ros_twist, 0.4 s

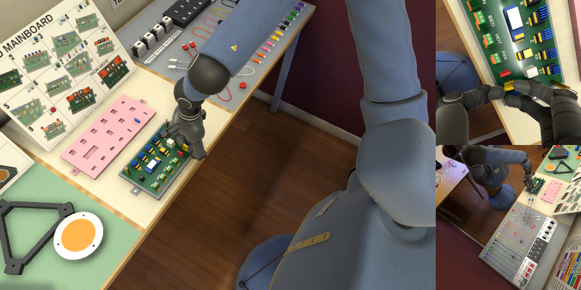R 576 -32 769, 8 0 -100, 93 -37 8, 6, tips 0 -18 158, 15 17 160, -15 5 158. Base. Camera 233 352 1618, 27 -44 -85, -83 -56 3

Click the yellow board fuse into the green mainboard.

twist: {linear: {x: -0.001, y: -0.003, z: 0.004}, angular: {x: -0.41, y: -0.02, z: 0.00}}
gripper: {position: 0.000}
thumb: {thumb_x: 0.000, thumb_y: 0.000, thumb_z: 0.000}
index: {index_x: 0.000, index_y: 0.000, index_z: 0.000}
middle: {middle_x: 0.000, middle_y: 0.000, middle_z: 0.000}
cmd_vel: {linear: {x: 0.000, y: 0.000}, angular: {z: 0.000}}
